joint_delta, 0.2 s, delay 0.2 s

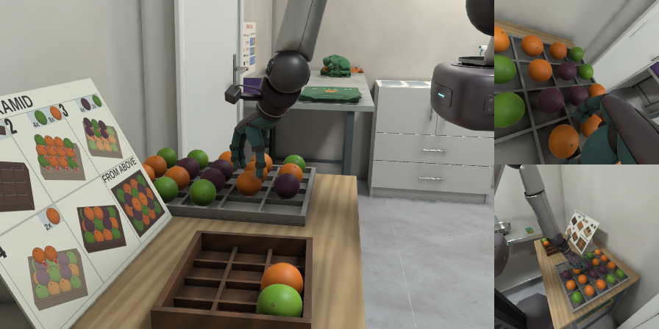R joints 13 52 11 116 62 -36 -25, 494 -94 912, -1 0 -100, 65 -76 -1, 65, tips 15 7 124, 24 87 125, 7 87 125, -10 40 66, -21 39 59. Torso joints 830. Base. Camera 306 929 1205, 18 -95 -27, -98 -19 1

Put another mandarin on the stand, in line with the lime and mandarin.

R501548500481460483538489t500506500i500495500m500495500r500500500l500500499 B500500500
